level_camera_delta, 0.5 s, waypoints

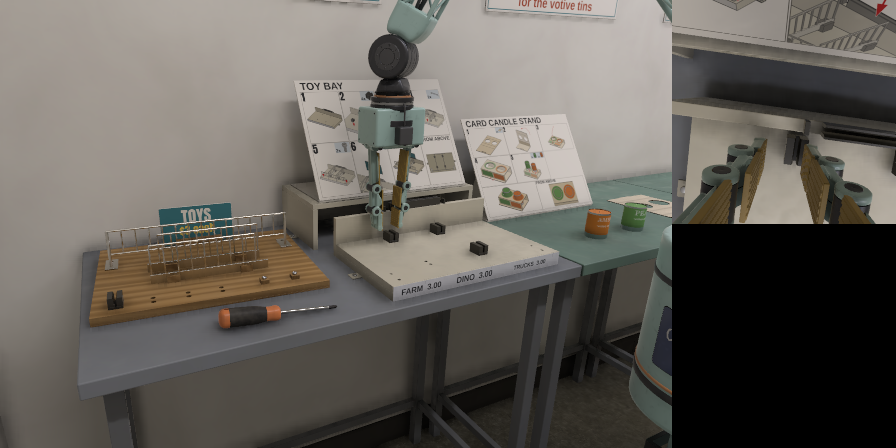R 116 323 1043, 0 100 0, 90 0 43, 38. Base. Camera 411, 0 31 95, 100 0 0

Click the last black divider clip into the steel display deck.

R360488386499502500500 B500500500
